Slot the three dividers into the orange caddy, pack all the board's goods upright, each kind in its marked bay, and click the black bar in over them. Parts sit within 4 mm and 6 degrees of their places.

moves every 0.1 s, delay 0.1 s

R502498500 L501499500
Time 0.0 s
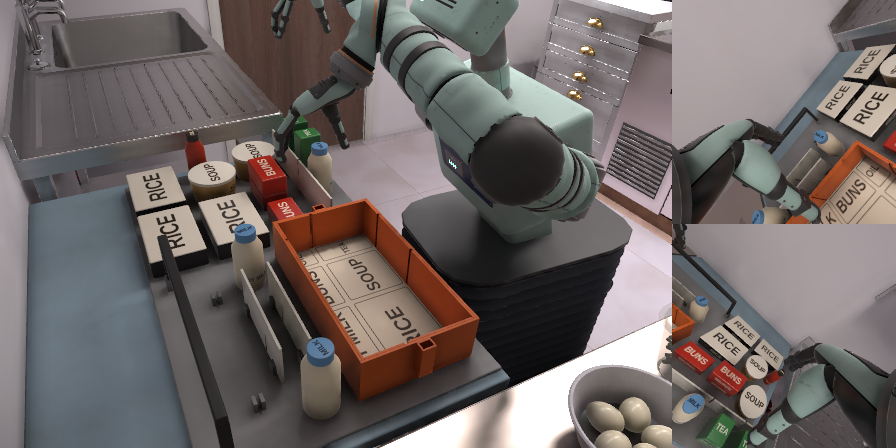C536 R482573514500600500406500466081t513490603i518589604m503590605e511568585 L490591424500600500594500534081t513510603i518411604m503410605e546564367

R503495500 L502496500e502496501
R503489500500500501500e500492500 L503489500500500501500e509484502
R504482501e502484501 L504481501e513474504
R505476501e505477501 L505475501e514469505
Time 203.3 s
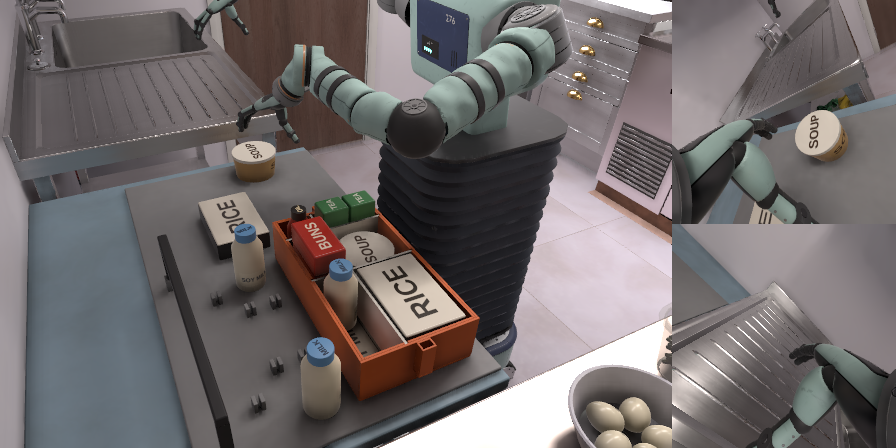C536 R424600596500600500406500466081t513478596i518601597m503601598e503544651 L460629509496600502591505459081t513525594i518396594m503396596e528590440

L477522536
L483517528
L489512518500500501500
L494507510
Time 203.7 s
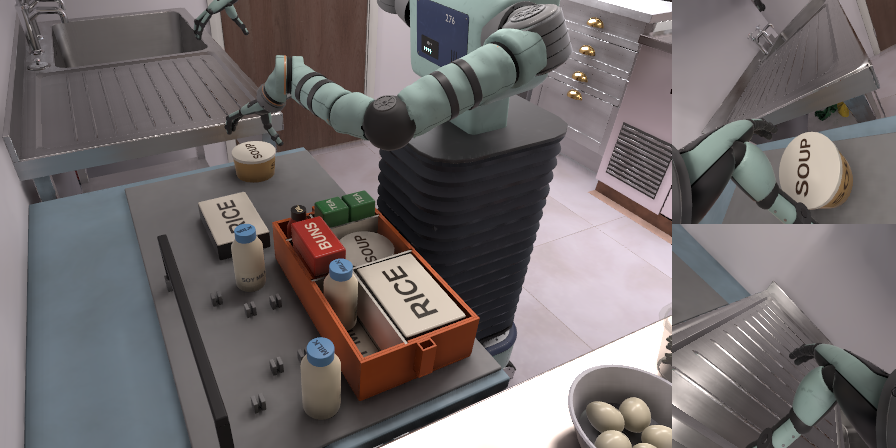C536 R424600596500600499406500466081t513478596i518601597m503601598e503544651 L451637523495600502591505458081t513525594i518396594m503396596e522594454

L498503504
hold
hold
L501498499
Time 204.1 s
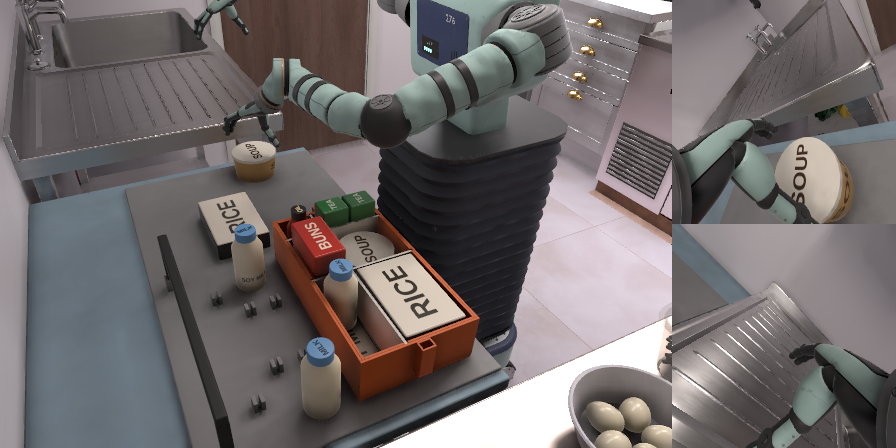C536 R424600596500600499406500466081t513478596i518601597m503601598e503544651 L450638524495600502591506458081t513525594i518396594m503396596e521595456

hold
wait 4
L502501499
L502504499500501500500
L501508499
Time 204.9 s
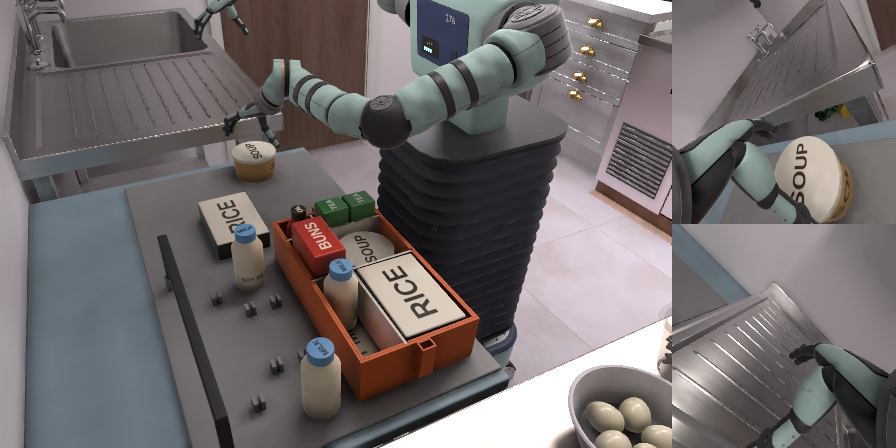C536 R424600596500600499406500466081t513478596i518601597m503601598e503544651 L450639524495600502590506457081t513525594i518396594m503396596e522595456

L502511499
L502513499
L502514499
L502510499
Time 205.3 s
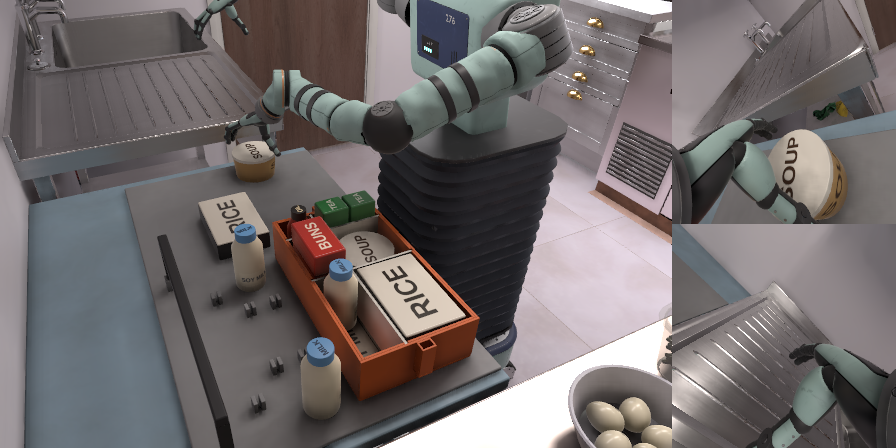C536 R424600596500600499406500466081t513478596i518601597m503601598e503544651 L450646523495600502590505457081t513525594i518396594m503396596e523598457

L501505500
L501502500
hold
hold
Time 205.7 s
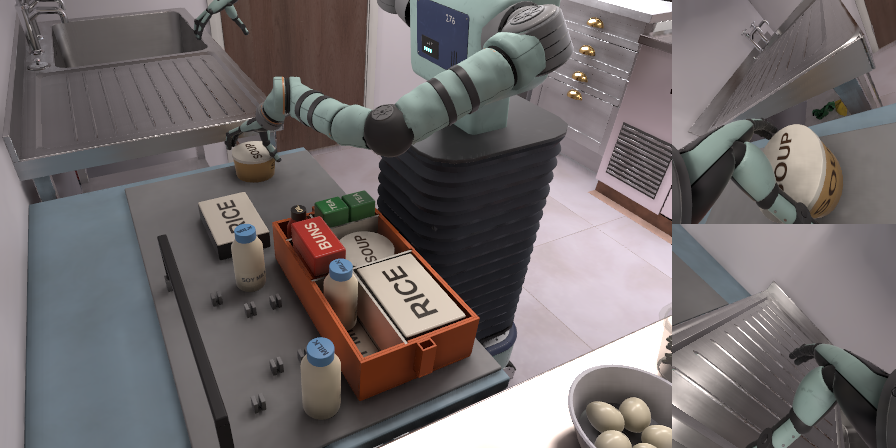C536 R424600596500600499406500466081t513478596i518601597m503601598e503544651 L450648524495600502590506457081t513525594i518396594m503396596e523599457

hold
Lt500496503i500504503m500506504
Lt500490507i500509507m500511508
Lt500489507i500510507m500511507
Lt500495503i500505503m500506503
Lt500500499i499504502m500501500
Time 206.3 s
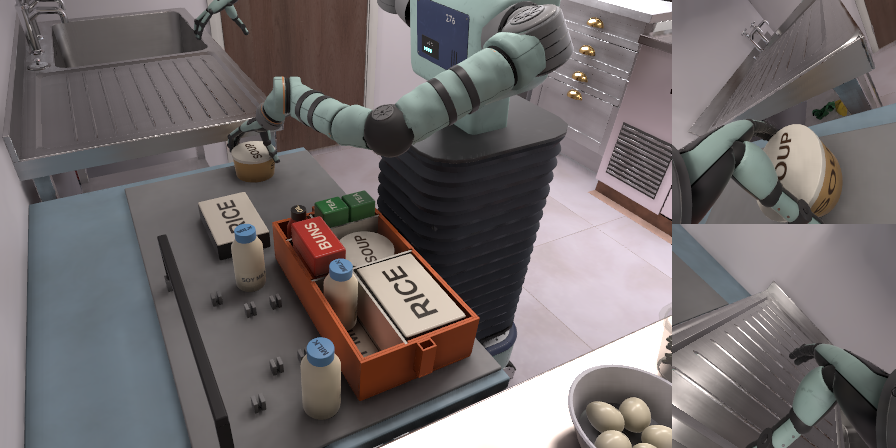C536 R424600596500600499406500466081t513478596i518601597m503601598e503544651 L450647524495600502590506457081t512520599i518402599m503404603e523599457

Lt501498500i499506502m500502500
Lt500494502i499509504m500505502
Lt500492503i500509504m500506502
Lt500491503i500509503
Lt500490504i500510504m500506501
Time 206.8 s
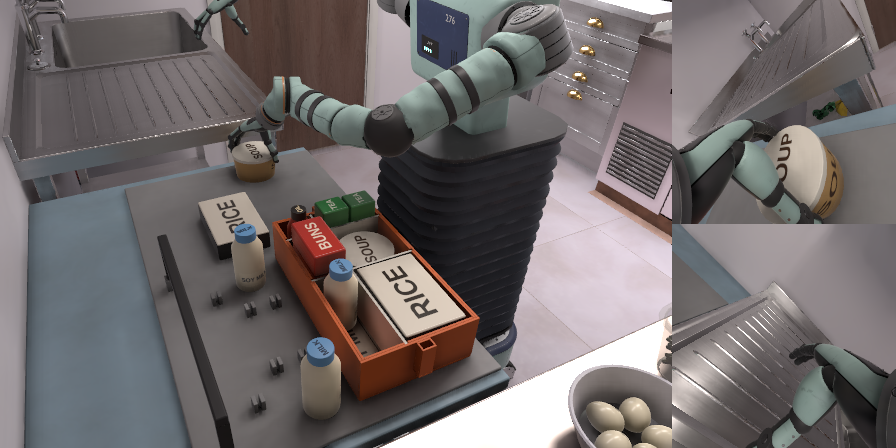C536 R424600596500600499406500466081t513478596i518601597m503601598e503544651 L450647524495600503590506457081t513517599i518404601m503406603e523599457

Lt500489504i499511504
Li499512504m500507501
Lt500488504
Lt500487504i499513504
Lt499485504i499514504
L501498499i499514505m501508502
L501497499t499484505i499515505
L502495499t499483505i499516505m501509502
L503492498
